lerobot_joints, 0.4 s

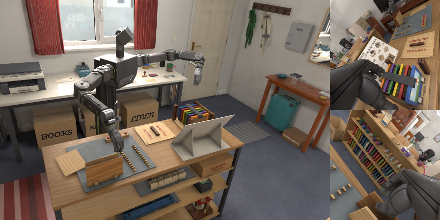R joints 89 78 -98 69 88 -45 9, 542 -595 196, 0 0 -100, 96 -28 0, 18, tips 13 24 104, 18 55 106, 4 55 105, -11 56 102, -23 57 92. L joints 106 52 -99 62 129 -78 -60, 591 319 340, 0 0 -100, -37 93 0, 81, tips 13 10 103, 18 -89 104, 3 -90 105, -11 -90 102, -24 -88 86. Torso joints 827. Base. Camera 1264 -1444 1079, -41 77 -48, 86 51 9
{"right_j1.pos": 89.0, "right_j2.pos": 77.8, "right_j3.pos": -98.2, "right_j4.pos": 68.6, "right_j5.pos": 87.6, "right_j6.pos": -44.6, "right_j7.pos": 9.3, "right_grip.pos": 22, "right_thumb_x.pos": 12.6, "right_thumb_y.pos": 24.0, "right_thumb_z.pos": 104.1, "right_index_x.pos": 17.8, "right_index_y.pos": 54.8, "right_index_z.pos": 105.6, "right_middle_x.pos": 3.7, "right_middle_y.pos": 54.6, "right_middle_z.pos": 105.0, "right_ring_x.pos": -10.7, "right_ring_y.pos": 55.8, "right_ring_z.pos": 102.3, "right_little_x.pos": -23.1, "right_little_y.pos": 57.0, "right_little_z.pos": 92.0, "left_j1.pos": 106.0, "left_j2.pos": 52.2, "left_j3.pos": -99.2, "left_j4.pos": 62.3, "left_j5.pos": 128.6, "left_j6.pos": -78.0, "left_j7.pos": -59.6, "left_grip.pos": 100, "left_thumb_x.pos": 12.7, "left_thumb_y.pos": 10.3, "left_thumb_z.pos": 103.3, "left_index_x.pos": 17.7, "left_index_y.pos": -89.0, "left_index_z.pos": 104.3, "left_middle_x.pos": 3.4, "left_middle_y.pos": -89.5, "left_middle_z.pos": 105.3, "left_ring_x.pos": -10.6, "left_ring_y.pos": -90.1, "left_ring_z.pos": 102.1, "left_little_x.pos": -23.7, "left_little_y.pos": -87.9, "left_little_z.pos": 85.8, "t1.pos": 827.1, "forward.pos": 0.0, "left.pos": 0.0, "turn_left.pos": 0.0}

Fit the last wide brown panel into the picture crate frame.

{"right_j1.pos": 83.5, "right_j2.pos": 72.6, "right_j3.pos": -95.0, "right_j4.pos": 46.0, "right_j5.pos": 96.9, "right_j6.pos": -43.5, "right_j7.pos": -1.2, "right_grip.pos": 23, "right_thumb_x.pos": 12.7, "right_thumb_y.pos": 23.7, "right_thumb_z.pos": 104.1, "right_index_x.pos": 17.4, "right_index_y.pos": 54.9, "right_index_z.pos": 105.4, "right_middle_x.pos": 3.7, "right_middle_y.pos": 54.2, "right_middle_z.pos": 104.9, "right_ring_x.pos": -10.7, "right_ring_y.pos": 56.0, "right_ring_z.pos": 102.3, "right_little_x.pos": -23.1, "right_little_y.pos": 57.4, "right_little_z.pos": 92.0, "left_j1.pos": 106.0, "left_j2.pos": 52.1, "left_j3.pos": -99.2, "left_j4.pos": 62.2, "left_j5.pos": 128.6, "left_j6.pos": -78.0, "left_j7.pos": -59.7, "left_grip.pos": 100, "left_thumb_x.pos": 12.6, "left_thumb_y.pos": 10.3, "left_thumb_z.pos": 103.3, "left_index_x.pos": 17.8, "left_index_y.pos": -89.0, "left_index_z.pos": 104.3, "left_middle_x.pos": 3.4, "left_middle_y.pos": -89.5, "left_middle_z.pos": 105.3, "left_ring_x.pos": -10.6, "left_ring_y.pos": -90.1, "left_ring_z.pos": 102.1, "left_little_x.pos": -23.7, "left_little_y.pos": -87.9, "left_little_z.pos": 85.8, "t1.pos": 827.1, "forward.pos": -0.1, "left.pos": -0.1, "turn_left.pos": 0.0}
